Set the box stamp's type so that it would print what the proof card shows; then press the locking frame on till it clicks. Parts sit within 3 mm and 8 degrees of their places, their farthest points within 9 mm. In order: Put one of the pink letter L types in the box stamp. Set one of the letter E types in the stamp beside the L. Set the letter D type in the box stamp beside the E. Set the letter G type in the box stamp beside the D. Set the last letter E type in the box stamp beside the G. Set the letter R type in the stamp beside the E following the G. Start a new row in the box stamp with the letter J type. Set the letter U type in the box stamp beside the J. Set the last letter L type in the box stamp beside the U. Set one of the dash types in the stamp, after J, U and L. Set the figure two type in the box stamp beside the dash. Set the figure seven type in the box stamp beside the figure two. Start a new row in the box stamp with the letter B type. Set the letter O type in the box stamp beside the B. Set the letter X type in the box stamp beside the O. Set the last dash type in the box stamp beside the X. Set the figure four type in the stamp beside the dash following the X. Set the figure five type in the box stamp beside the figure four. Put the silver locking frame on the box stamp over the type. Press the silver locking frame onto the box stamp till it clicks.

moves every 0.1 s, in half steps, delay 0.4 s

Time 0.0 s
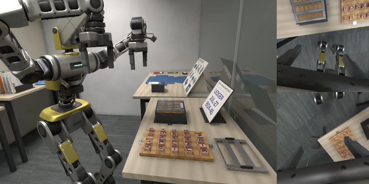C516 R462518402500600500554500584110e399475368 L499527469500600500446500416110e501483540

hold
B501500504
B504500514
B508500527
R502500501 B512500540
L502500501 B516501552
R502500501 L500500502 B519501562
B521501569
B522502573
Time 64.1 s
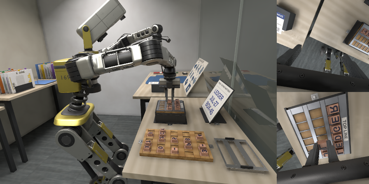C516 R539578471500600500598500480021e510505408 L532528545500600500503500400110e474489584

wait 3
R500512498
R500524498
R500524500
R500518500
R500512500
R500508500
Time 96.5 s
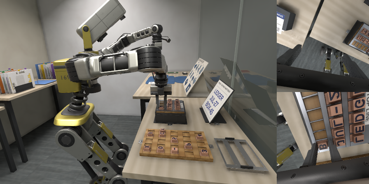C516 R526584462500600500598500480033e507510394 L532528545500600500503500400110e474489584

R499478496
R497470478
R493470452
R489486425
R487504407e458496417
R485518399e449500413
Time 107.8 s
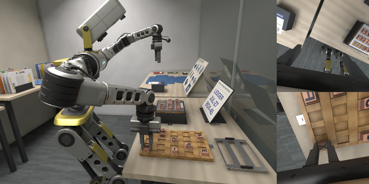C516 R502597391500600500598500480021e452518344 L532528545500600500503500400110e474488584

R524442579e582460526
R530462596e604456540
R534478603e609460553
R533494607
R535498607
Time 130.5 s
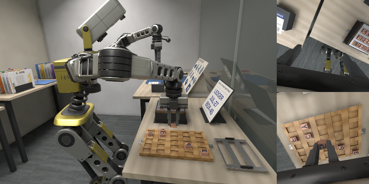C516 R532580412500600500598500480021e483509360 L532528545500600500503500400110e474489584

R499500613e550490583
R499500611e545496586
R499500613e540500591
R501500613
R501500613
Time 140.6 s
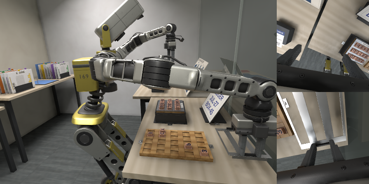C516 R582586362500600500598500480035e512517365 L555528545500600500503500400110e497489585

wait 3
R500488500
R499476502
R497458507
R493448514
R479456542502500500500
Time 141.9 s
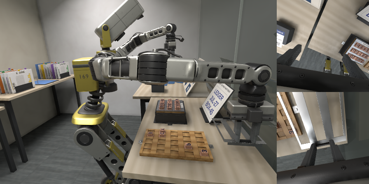C516 R579576368500600500598500480035e508513362 L555528545500600500503500400110e497489585

R452500593
R454500593
R454498593
R452498593e521486520
R452500593
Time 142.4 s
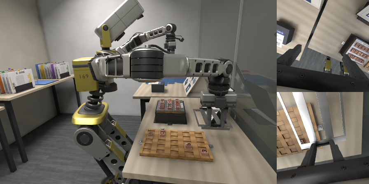C516 R566575393500600499598500480035e504510358 L555528545500600500503500400110e497489585

R454498593
R454500593
R452500593
R453498591
R457498588
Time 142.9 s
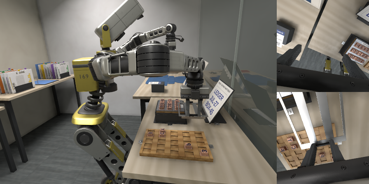C516 R554575418500600499598500480035e508508362 L555528545500600500503500400110e497489585

R461500579e537492555
R464504568e530488551
R471508554e524496542
R478512540
R489514523
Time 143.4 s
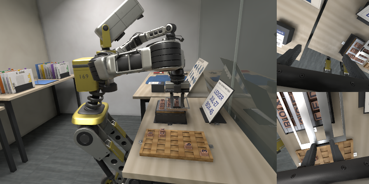C516 R542575443500600500598500480035e519506374 L555528545500600500503500400110e497489585

R496514509
R500508502
hold
hold
R500500500
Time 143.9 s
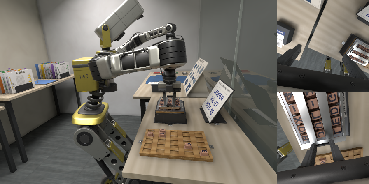C516 R536578454500600500598500480035e525506384 L555528545500600500503500400110e497489585

R500502500
R500508500
R500512500
R500512500
R500510500
R500510500
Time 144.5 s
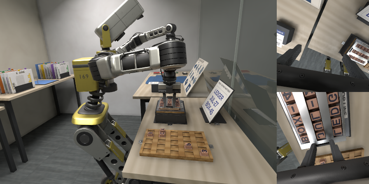C516 R536579454500600500598500480035e525506384 L555528545500600500503500400110e497489585

R500508500
R500504500
R500502500
hold
hold
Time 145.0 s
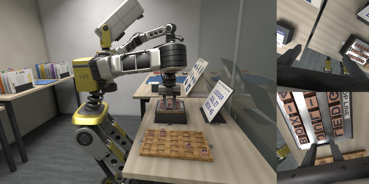C516 R536582454500600500598500480035e526508385 L555528545500600500503500400110e497489585

R500504500500500500510
R500504500500500500507
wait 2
R500494500
R500482500
R501478506
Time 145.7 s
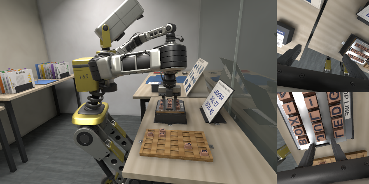C516 R536583454500600500598500480042e526509385 L555528545500600500503500400110e497489585

R502482518
R508490541500500500492
R513496567
R516500576
R515502573
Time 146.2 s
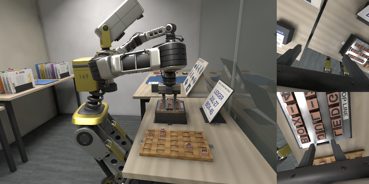C516 R536580455500600500598500480042e526507385 L555528545500600500503500400110e497489585

R510506553
R505512532
R503516514
R501518504
R500516500
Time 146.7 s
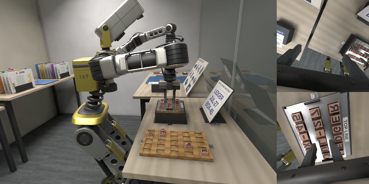C516 R539579472500600500598500480034e531508400 L555528545500600500503500400110e497489585

R500512500
R500508500
hold
hold
R500512500e500500502
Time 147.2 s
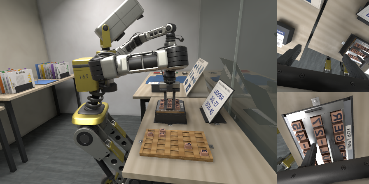C516 R540583475500600500598500480034e533510405 L555528545500600500503500400110e497489585

R500518500e500500502
R500524500
R500532500
R500538498
R500544498
hold
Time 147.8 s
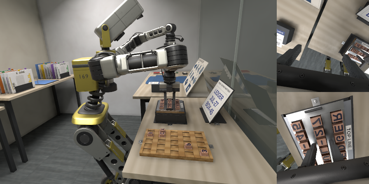C516 R540583475500600500598500480034e533510405 L555528545500600500503500400110e497489585

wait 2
R502532500
R500522500
R500508500
R500494500
R502482500
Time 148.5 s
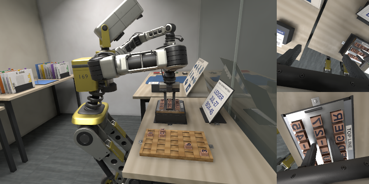C516 R540584475500600500598500480034e533510405 L555528545500600500503500400110e497489585

R500466498500500500532
R492450483
R484442465
R472450441
R462466423
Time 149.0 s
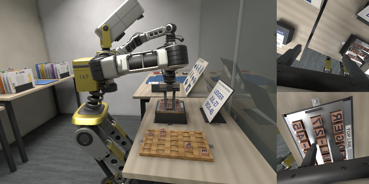C516 R540582475500600500598500480034e533509405 L555528545500600500503500400110e497489585

R455476414500500500500
R455478412
R455478412e445486412
R457480413
R461482419
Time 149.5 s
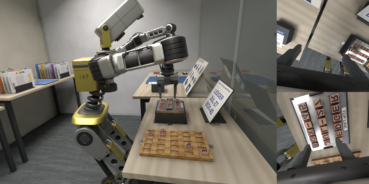C516 R534570463500600500598500480066e528502392 L555528545500600500503500400110e497489585

R465484430
R474488449
R485494469
R493498485
hold
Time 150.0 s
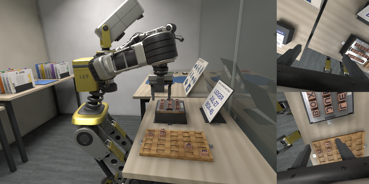C516 R522564440500600501598500480066e512500368 L555528545500600500503500400110e497489585

R500500500
hold
hold
hold
hold
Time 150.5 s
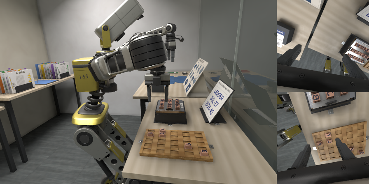C516 R518562432500600500598500480066e505502361 L555528545500600500503500400110e497489585

hold
hold
hold
hold
hold
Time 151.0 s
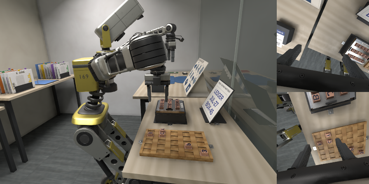C516 R518562432500600500598500480066e505502361 L555528545500600500503500400110e497489585

hold
hold
hold
hold
hold
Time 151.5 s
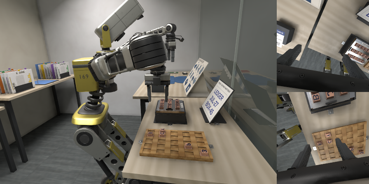C516 R518562432500600500598500480066e505502361 L555528545500600500503500400110e497489585

done
